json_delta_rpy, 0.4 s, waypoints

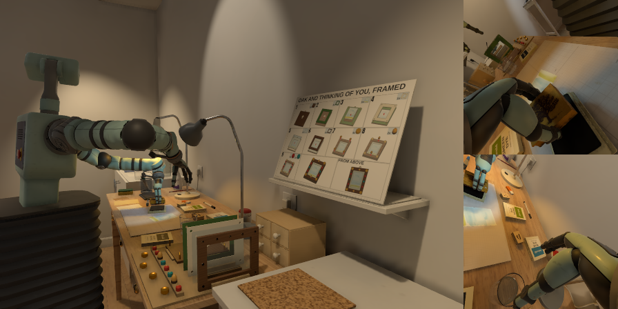R 443 -279 222, 0 0 -100, 94 34 0, 81, tips 13 -10 103, 18 89 104, 3 90 105. L 523 92 68, 0 1 -100, 38 92 1, 57, tips 13 -6 104, 18 -75 106, 3 -75 105. Base. Camera -199 -1316 445, 66 74 -9, 74 -67 -1

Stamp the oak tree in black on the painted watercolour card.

{"right": {"position": {"x": -0.4, "y": 0.1, "z": 0.1}, "rotation": {"roll": -0.1, "pitch": 0.0, "yaw": 0.0}, "thumb": {"thumb_x": -0.1, "thumb_y": 0.2, "thumb_z": 0.0}, "index": {"index_x": 0.0, "index_y": -0.2, "index_z": 0.1}, "middle": {"middle_x": 0.0, "middle_y": -0.1, "middle_z": 0.1}}, "left": {"position": {"x": -15.1, "y": -32.6, "z": 3.1}, "rotation": {"roll": -0.4, "pitch": 0.3, "yaw": 28.7}, "grip": 0.52, "thumb": {"thumb_x": 0.7, "thumb_y": -21.4, "thumb_z": -1.9}, "index": {"index_x": -0.3, "index_y": 13.3, "index_z": -0.2}, "middle": {"middle_x": 0.0, "middle_y": 9.2, "middle_z": -0.9}}, "base": {"forward": -0.1, "left": 0.1, "turn_left": 0.0}}
